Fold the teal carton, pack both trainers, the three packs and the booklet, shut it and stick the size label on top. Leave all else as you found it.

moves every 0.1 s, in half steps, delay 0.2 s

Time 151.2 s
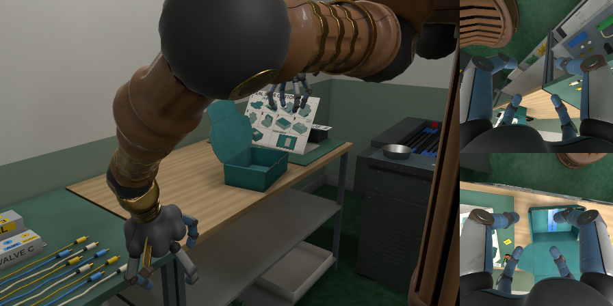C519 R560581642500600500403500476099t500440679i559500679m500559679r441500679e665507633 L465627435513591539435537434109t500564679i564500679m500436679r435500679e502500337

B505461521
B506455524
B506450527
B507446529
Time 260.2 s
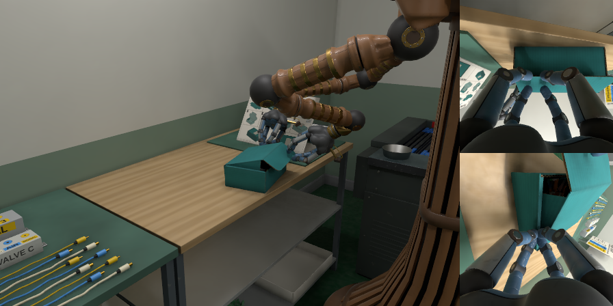C519 R539633665460574446417446486000t500493679i510503679m500511680r490502680e668566721 L566628629429561536507556418031t500525679i525500679m500474679r474499680e528551562

L472452510e479462480
L475482509507500513500
L479512509515500531500
L480532507518498537500i499499500
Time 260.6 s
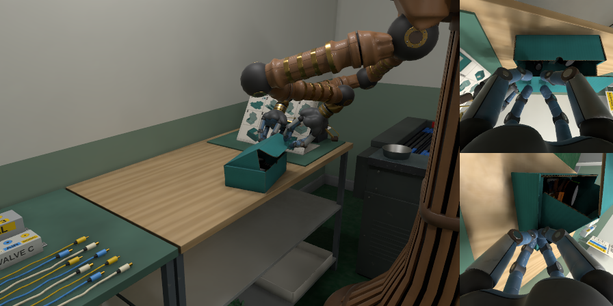C519 R538633665460574446417446486000t500493679i510503679m500511680r490502680e668566721 L563616631438572531514549414031t500525679i525500679m500475679r475500679e521541555

L480542507516498534500e530528546
L475550509508500515500e515514522
L475550509498500499500
L484532505497500494500
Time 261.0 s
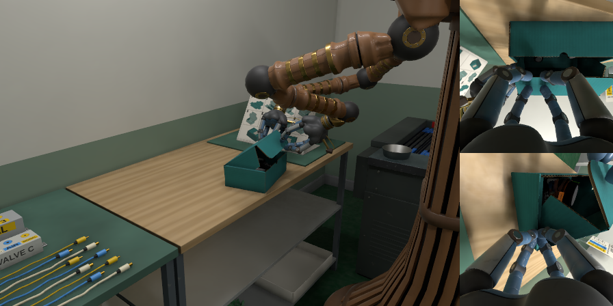C519 R539633666460574446417446486000t500494679i510503679m500511680r490502680e668566721 L558621633423552538502561421030t500525679i524500678m500475679r475500679e526545563

Li499500500
Li500501500
Lm499500501r499500501
L496502500497500496500
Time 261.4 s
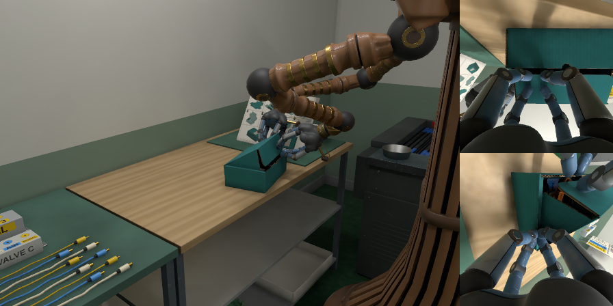C519 R538633665460574446417446486000t500494679i510503679m500511680r490502680e668566721 L555627634424552538502561421030t500525679i525499679m501475678r476500678e527547562

L496502498492498486500r498499501
L496504498488498475500
L499514497492498482500m499499500
L503528495e502510496
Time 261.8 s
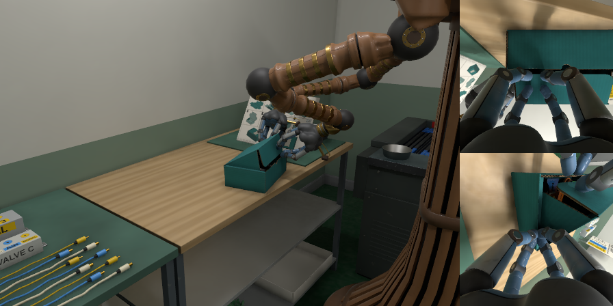C519 R538633666460574446417445486000t500494679i510503679m500511680r490502680e668566721 L555628634426556536505558419029t500525679i525500679m500476679r476500679e526546561

L506540494e507516504
L507538495497500496500m499498501e507518499
L505524496r497500501e503512495
L499510497499500497500m499498501e499502497
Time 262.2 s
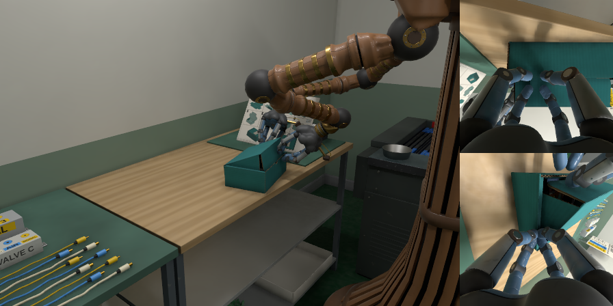C519 R538633666460574446417446486000t500494679i510503679m500511680r490502680e668566721 L557633634430563534509555417029t500525679i525500679m500476678r476499678e526548559

R500524496 L496502498
Lr497501501
L502496496499500497500t500497500i498500500r498501501
L519472485498500495500t500497498i496500498m500504498r503501498
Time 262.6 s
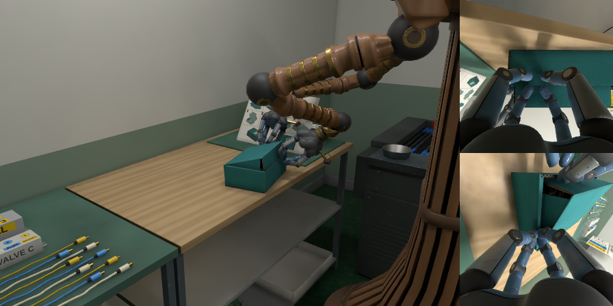C519 R538633665460574446417445486000t500494679i510503679m500511681r490502680e668566721 L558637633430564533510555417029t500525679i525500679m500476679r476499678e526550559

L534446475496500491500t500495497i492500496m500508496r508500496
L522434476490498481500t500495497i491500496m501510496r510500496e476468473
L500434484485498469500t500495498i493500497m500508497r508500497e465452451
L483434489482500465500t500500502i502500503m500498503r497500503e460446435
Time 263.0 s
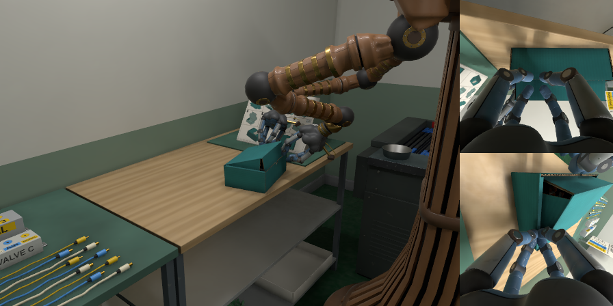C519 R538633666460574446417445486000t500494679i510503679m500511681r490502680e668566721 L562631630433567533512553416023t500521677i521500677m500479677r478500677e525549557

L474438488482500465500t500501500i500500501m500500501r500500501e462450427
L461452492484500466500t500491495i486500492m500514492r514500492e469456426
L446470498485500465500t500502501i501500501m500499501r498500501e475464425
L434482500483500464500t500495498i492500496m500508496r508500496e480470428
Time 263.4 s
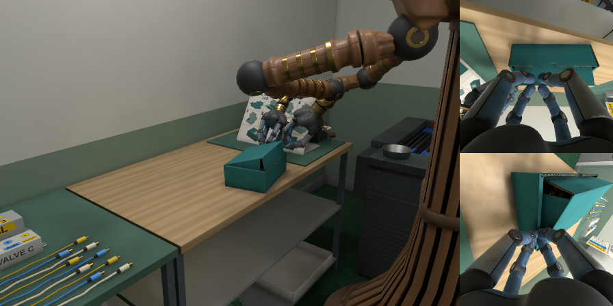C519 R538633665460574446417445486000t500494679i510503679m500511680r490502680e668566721 L560617627451584523523538411016t500519677i518500677m500483677r482500677e517538545

L424488502483500464500t500488493i482499488m500518488r517499489e486478438
L420494504485500465500t500503502i503500502m500497502r496500502e492486452
L427506504486500467500t500498499i494499497m500506497r505499497e496494470
L454532500491500479500t500507504i510499505m500490505r491499505
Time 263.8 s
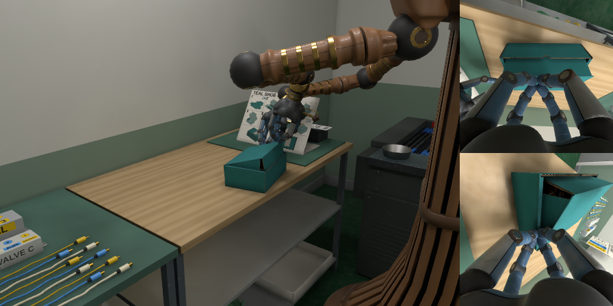C519 R538633665460574446417445486000t500494679i510503679m500511681r490502680e668566721 L547613627474596511531519407004t500513674i510501673m500490673r489501673e513531530

L482560499499500490500t500500501i500499500m500501500r500499501
L500568496t500494497i491499495m500509494r509499495
L506560494t500503503i505500503m500495503r495500503
L507550495t500507504e507524504
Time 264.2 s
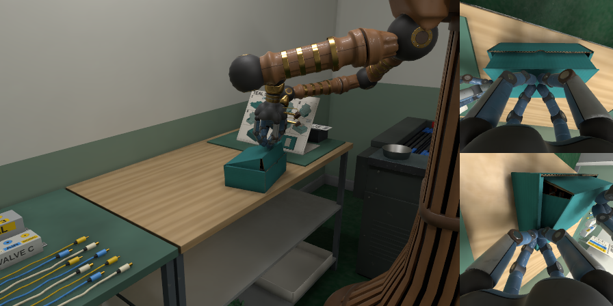C519 R538633666460574446417445486000t500494679i510504679m500511681r490502680e668566721 L537621628491600504533507406012t500517677i515500676m500485676r485500676e513535526

L504540497t500509505
L504524497t500507503
hold
Lt500504502
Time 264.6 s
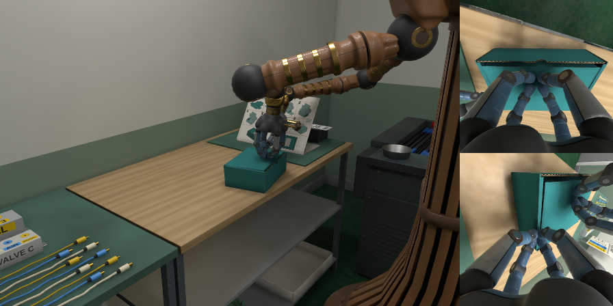C519 R538633665460574446417445486000t500494679i510504679m500511681r490502680e668566721 L538632627491599505533508406017t500518678i518500678m500482679r481500678e515540526

hold
hold
R499496497505498498500e486484508 L496470495
R504466502506496497500t500525482r539498470e486466517 L492440486t500506502i503500500m500497500r498500500
R524446506515498492500t500518487i471498479m500469477r530498478e495440529 L491438459503500499500t500501499r497500500
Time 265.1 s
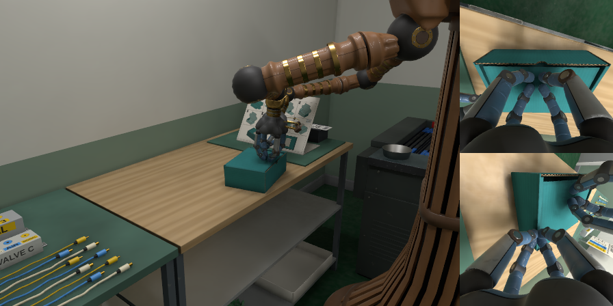C519 R538633665460574446417445486000t500494679i510503679m500511681r490502680e668566721 L539633627491599505533508406020t500520679i519500679m500481679r480500679e515541526

R552438513527500487500t500507495i487498492m500485491r514499491 L496452427506502497500t500499498r498500500
R569444512532502483500t500493499i504498499m500504498r496499498 L498462408510502494500t500501498i504500500m500496500r496500500
R576454512530508482500t500498500i500499500m500501499r500499499 L497468401512500495500t500501499i503500500m500497500r497500500e510488376
R580466512525522479500t500494500i505500499m500506499r495500499 L493474400509500496500t500505500i506500500m500494500r494500500e517484377
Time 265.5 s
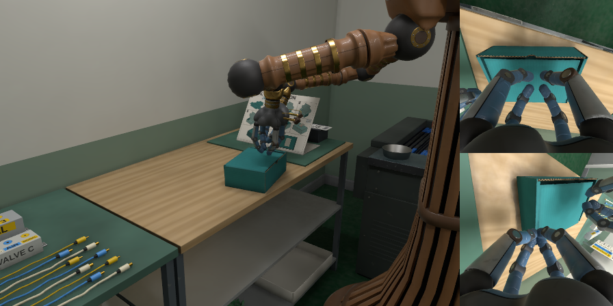C519 R544624668465582455415452479000t500491679i510501679m500510680r490501680e668553728 L536621619492599507533510406026t500524680i522500679m500478679r478500679e513535515

R585474512519536478500t500497500i502500500m500503500r498500500 L490478401507502495500t500502500i503500500m500497500r497500500e526484373
R586482510514542478500t500492500i507500500m500508500r493500500 L488484400508508498500t500505500i506500500m500494500r494500500e537484370
R587486507512544477500t500498500i502500500m500502500r498500500 L488488400509516500500t500502500i503500500m500497500r497500500e545480374
R587486507514546478500t500494500i507500500m500506500r493500500 L486496399508524502500t500505500i505500500m500495500r495500500e553476381
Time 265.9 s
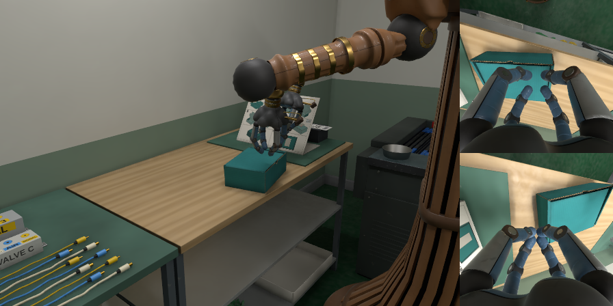C519 R561616672472593477406468487010t500485679i514500679m500515679r486500679e674539733 L535615597495599516532516407034t500527679i527500679m500473679r473500679e517532486

R586486506514544478500t500498500i503500500m500502500r497500500 L485502398507530504500t500503500i503500500r497500500e561474383
R586486506512544477500t500493500i508500500m500508500r492500500 L482504399509530505500t500504500i504500500m500496500r496500500e569466385
R579488504512542477500t500491500i510500500m500510500r490500500 L480504398509530505500e576464393
R550494504509526484500 L482504399506530506500t500503500i503500500m500497500r497500500
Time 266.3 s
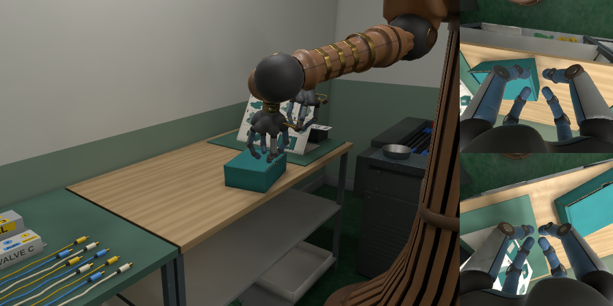C519 R580613674481598494403483517021t500479679i520500679m500520679r480500679e680533735 L532613576497597523515523404043t500532679i531500679m500469679r469500679e529527457

R518498501 L482506399508530507500t500503500i503500500m500497500r497500500
L481506401509532505500i503500500m500497500r497500500
L481506401509532505500t500503500i503500500m500497500r497500500
L480506398508530507500i503500500r497500500
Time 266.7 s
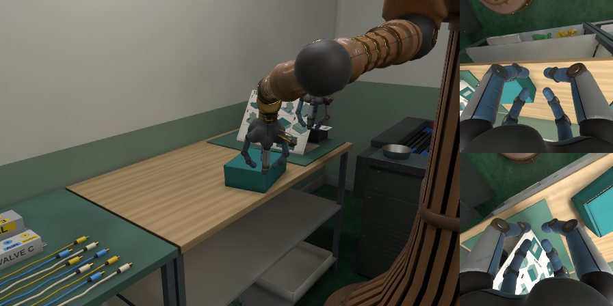C519 R592611675491600503407491536039t500471679i529500679m500529679r471500679e681531735 L528614554498595530492530405050t500535679i535500679m500465679r465500679e548519434

L482504399508530507500t500503500i503500500m500497500r497500500e573470453
L482504399508532507500
L484504407508530507500
L491502445505518503500
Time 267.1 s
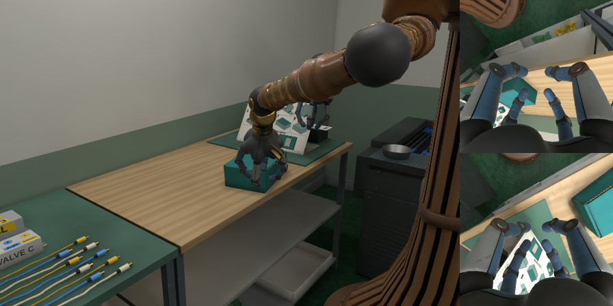C519 R592611675492600503407491535039t500470679i530500679m500530679r470500679e680530735 L523616532502593537469536412056t500538679i538500679m500462679r462500679e567511420

L498500483
hold
hold
hold
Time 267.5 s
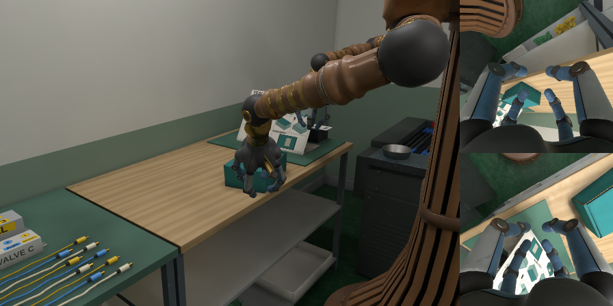C519 R592611675492600503407491535039t500470679i530500679m500530679r470500679e680530735 L521616519505591541456539419059t500540679i539500679m500461679r461500679e577511415

R504500500
R506500501 L504498500
R508500502 L505498503
hold
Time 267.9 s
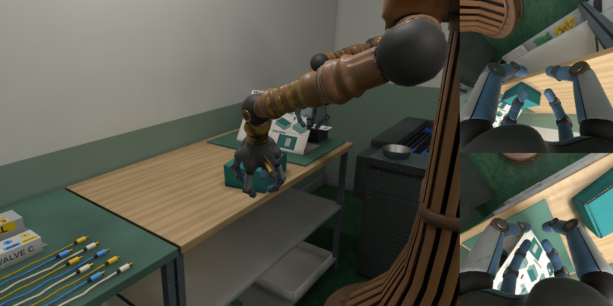C519 R592612675492600503407492535039t500470679i530500679m500530679r470500679e680530735 L521616519505592540456538419059t500540679i539500679m500461679r461500679e576511415

hold
hold
B500500498
B500500488
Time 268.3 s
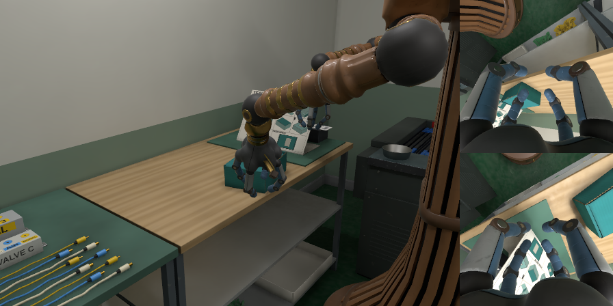C519 R592612675492600503407492535040t500470679i530500679m500530679r470500679e681530735 L521616519505592540456538419059t500540679i539500679m500461679r461500679e576511415

B500500473
L504498502 B500500457
B500500446
B500500438
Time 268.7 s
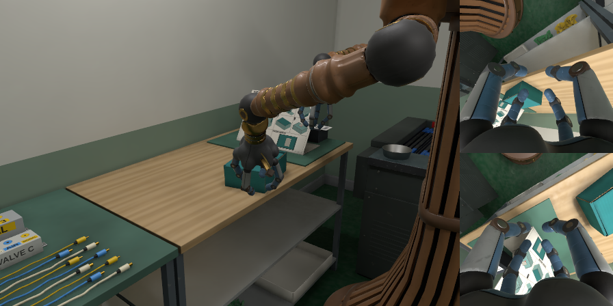C519 R597611678492600503408492539040t500470679i530500679m500530679r470500679e688530734 L519616525507591540452538421059t500540679i539500679m500461679r461500679e571511419

B500500435
B500500437
B500500444
B500500455
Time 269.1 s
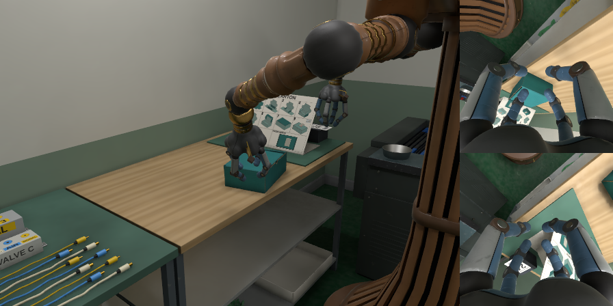C519 R619612689493600504417492555040t500470679i530500679m500530679r470500679e719530728 L515616553514592538439538431059t500540679i539500679m500461679r461500679e546511439

B500500469
B500500486
hold
hold
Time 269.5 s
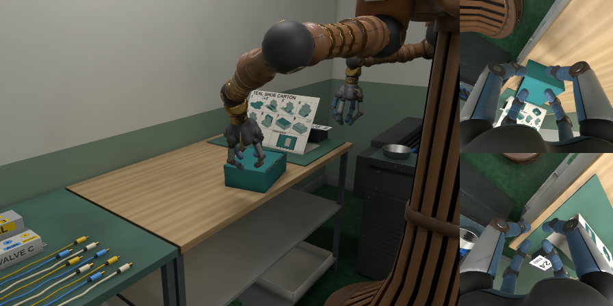C519 R637612695493600505426491566040t500470679i530500679m500530679r470500679e742530719 L516616574519592535430538440059t500540679i539500679m500461679r461500679e530511457

hold
hold
hold
Rt500497501i504500502m500503501r496500502
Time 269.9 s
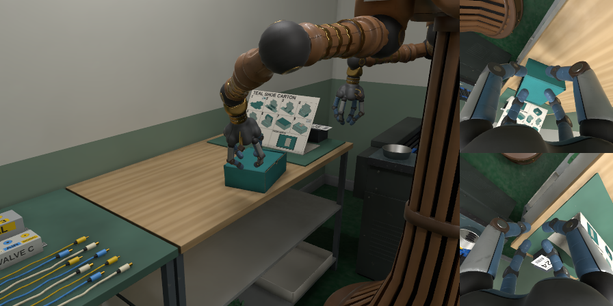C519 R638612695493600505426491567040t500470679i530500679m500530679r470500679e743530718 L515616575519592535429538440059t500540679i539500679m500461679r461500679e529511458

Rt500479506i523500507m500521506r477500508
Rt500454507i565500505m500549507r435500505
Rt500438502i590500490m500567501r410500490
Rt500444494i583500477m500559494r417500477
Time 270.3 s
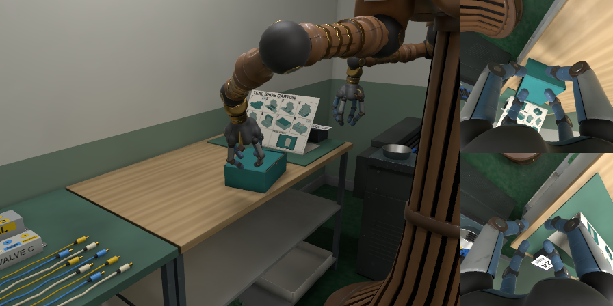C519 R638612695493600505426492567064t500457683i543500684m500541683r456500684e742530718 L516616575519592535429538440059t500540679i539500679m500461679r461500679e530511458

Rt500465492i551500477r449500477
Rt500484495i522500487
Ri513500490r487500490
Ri509500493r491500493
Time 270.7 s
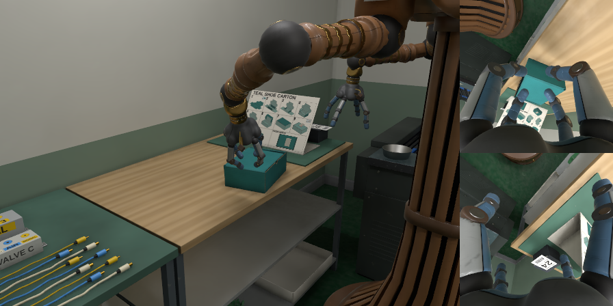C519 R638612695494600505426492567194t500393680i635500666m500607680r365500666e742530719 L516616575519592535429538440059t500540679i539500679m500461679r461500679e530511458

Rt500504500m500499499
R508500515502500501500t500511500m500493500
R512502536503500504500t500513500m500488500
R516504545503498504500t500510500m500488500
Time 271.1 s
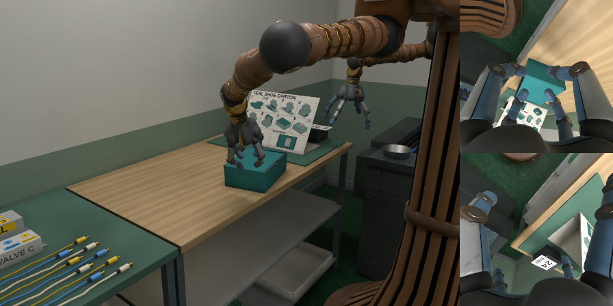C519 R638612695493600506426491566195t500393679i646500658m500608679r355500659e742530719 L516616575519592535429538440059t500540679i539500679m500461679r461500679e530511458

R518504546503498504500t500507500m500489500
R515504547504500505500t500505500m500489500
R515504547504500505500t500505500m500489500
R515504547504500505500t500506500m500489500e525492488
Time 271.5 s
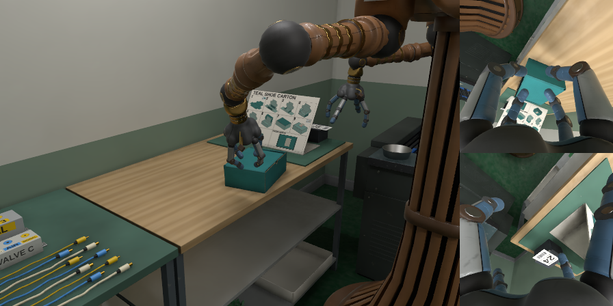C519 R641613705491599507425488566166t500407679i646500658m500593679r356500659e749529716 L516616575519592535429538440059t500540679i539500679m500461679r461500679e530511458

R514504546504500505500t500507500m500489500e524490490
R515504552504500505500t500508500m500489500
R513504560504500505500t500508500m500488500
R508506561504498505500t500508500m500488500
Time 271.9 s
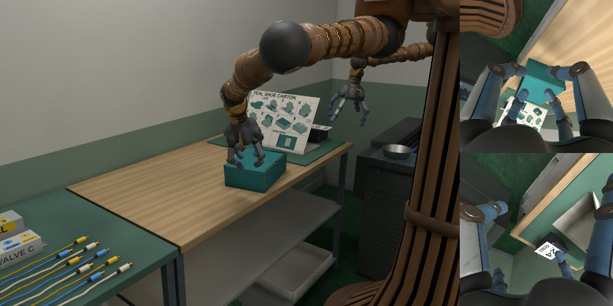C519 R643614716488599510426484565145t500414679i646500658m500579679r356500659e754528713 L516616575519592535429538440059t500540679i539500679m500461679r461500679e530511458

R503506558t500508500m500488500
R495506556505500503500t500508500m500488500
R487506554504500505500t500508500m500488500
R479506552504500505500t500510500m500488500e477502513
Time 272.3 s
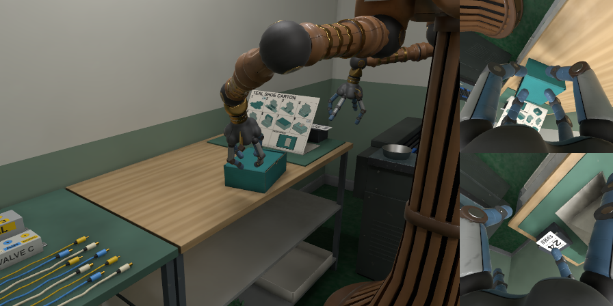C519 R644615730485598512425481564120t500425679i646500658m500565679r356500659e757528711 L516616575519592535429538440059t500540679i539500679m500461679r461500679e530511458

R470506552t500511500m500487500
R459508559504500502500t500512500m500487500
R447510569504500505500t500512500m500487500
R462508550t500513500m500494500e458508518
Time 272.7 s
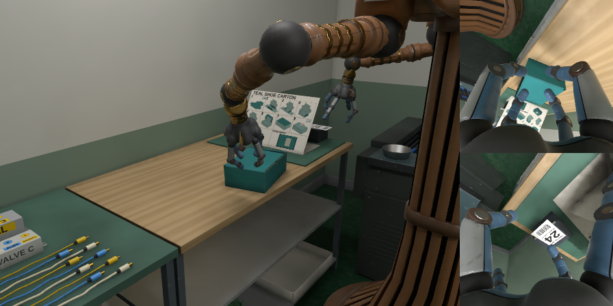C519 R638617742483598514426478563093t500437679i646500658m500550679r356500659e752529714 L516616575519592535429538440059t500540679i539500679m500461679r461500679e530511458

R486502517t500513500m500494500
Rt500513500
Rt500502499m500496499
Rt500509496i498500502m500485494r501500500
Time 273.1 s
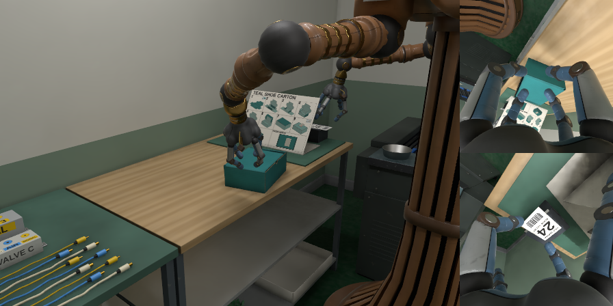C519 R631619751482597515426476563067t500454679i646500658m500540679r356500659e745530718 L515616575519592535429538440059t500540679i539500679m500461679r461500679e530511458

Rt500505500i500500499m500499500r498500498
Rt500508498i499500501m500491497r499500499
R499500502t500514494i496500503m500482491r501500500
Rt500499501i504500496m500505502r495500496
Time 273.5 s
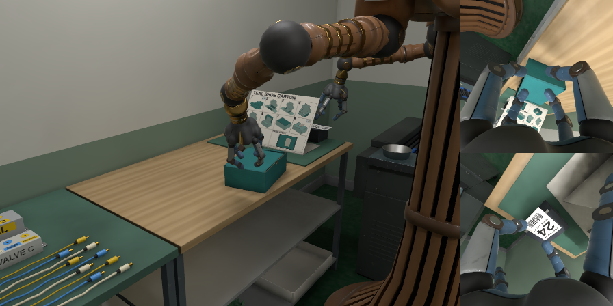C519 R631618750481597516426476563050t500462678i644500660m500532677r358500661e745530717 L516616575519592535429538440059t500540679i539500679m500461679r461500679e530511458

Ri503500497r495500496
Rr495500496
Ri501500499r496500497
R503514499503498504500m500499500
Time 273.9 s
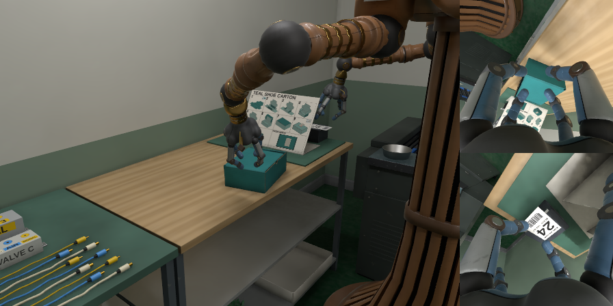C519 R631619751481597516426476563051t500464678i645500658m500534678r356500660e745530718 L516616575519592535429538440059t500540679i539500679m500461679r461500679e530511458

R500552500509496509500t500504498i498500502m500492497r500500499
R498576499511498513500t500501500i501500500m500498500r499500499e515560476
R499570497508500511500t500505498i497500502m500493497r502500502e506554481
R503550499505500507500t500501501i501500499m500501501r499500499e503538486
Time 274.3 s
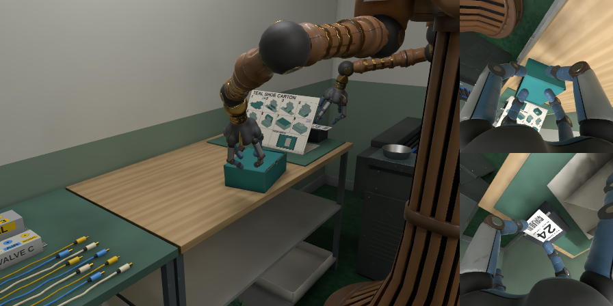C519 R631626751477595519426470561048t500464678i645500658m500532678r355500658e746535716 L516616575519592535429538440059t500540679i539500679m500461679r461500679e530511458

R500530500506500506500t500499500m500499500
R497514501507500508500t500502499i502500498m500495498r503500503
R496506503508500511500t500502501i504500497m500499501r499500499
R496500503509500512500t500507501m500499501
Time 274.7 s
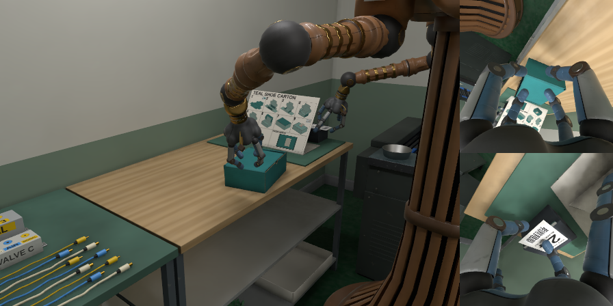C519 R630636752472593523428463559047t500465678i643500660m500531678r355500658e748543712 L516616575519592535429538440059t500540679i539500679m500461679r461500679e530511458

R497498501507500508500t500507501m500500502
R499498502t500504500m500497501
R498496504497500494500t500503500m500496500
R498494504490500485500t500504500m500495500
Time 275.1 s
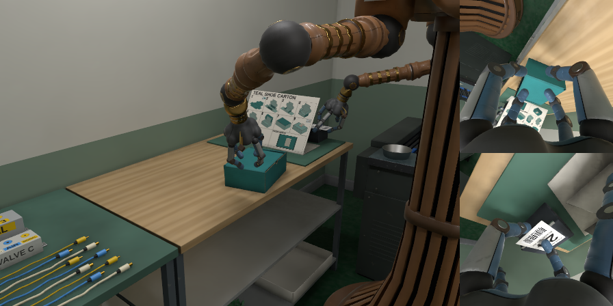C519 R629636752466590528431456557037t500473679i645500658m500529678r359500662e751548709 L516616575519592535429538440059t500540679i539500679m500461679r461500679e530511458

R498492504482500479500t500503499m500496498r495500496
R499490502478500474500t500508496i494500505m500488494r498500498
R497490501478500474500t500512494i493500506m500480490r502500502e426456544
R496490503481500476500t500511494i492500506m500482491r507500505
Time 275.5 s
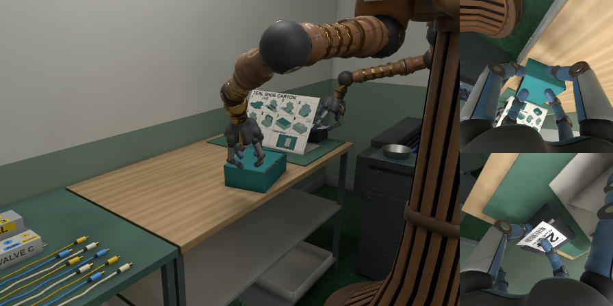C519 R629635753477595519426470561029t500476678i646500658m500525678r358500662e745543714 L516616575519592535429538440059t500540679i539500679m500461679r461500679e529511458

R496488503485500478500t500506497i492500506m500490495r507500506
R497490501485500481500t500490506i506500495m500514508r499500499
R499492502484500482500t500489506m500514508r489500491
R498494504486500483500t500497502i505500496m500504503r493500494
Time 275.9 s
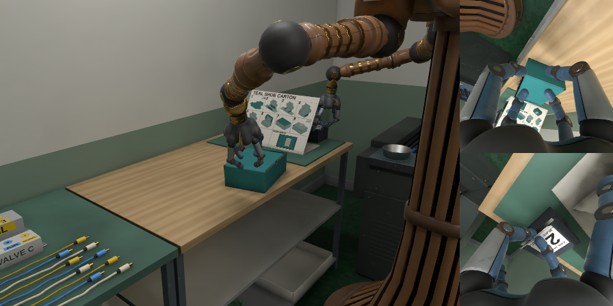C519 R628633753494600505423492563001t500487672i636500665m500508670r366500667e731535722 L516616575519592535429538440059t500540679i539500679m500461679r461500679e530511458

R496494503490500485500t500509495i493500505m500488494r502500501
R497496501492500489500t500504501i502500498m500501502r496500497
R499496502495500493500t500501503m500504504
R502496501496500495500m500505505
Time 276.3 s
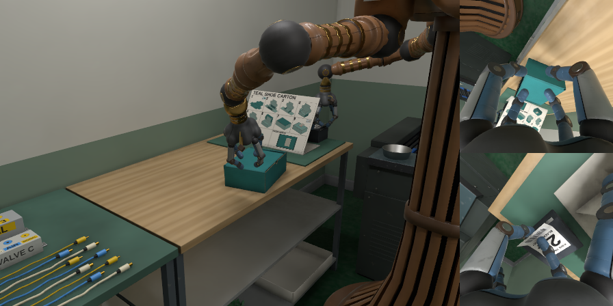C519 R627632753505600496423507563008t500485675i640500662m500512673r360500663e720533725 L516616575519592535429538440059t500540679i539500679m500461679r461500679e530511458

Rt500503501m500499502
R503498499t500504501m500497501
Rt500505500m500496500
Rt500505500m500495500
